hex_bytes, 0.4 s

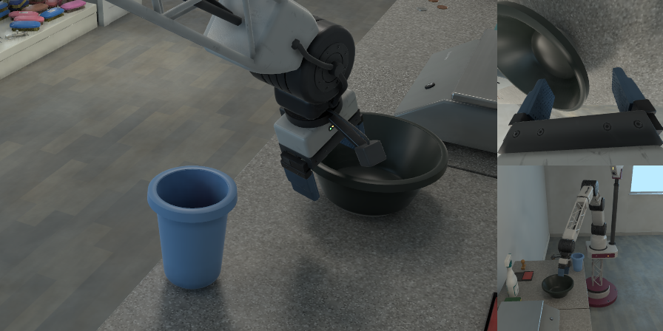R 123 496 839, 28 92 29, -65 40 -65, 85. Camera 592, 2 51 86, 100 -4 0

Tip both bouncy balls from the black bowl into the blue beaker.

80572F395800800800000
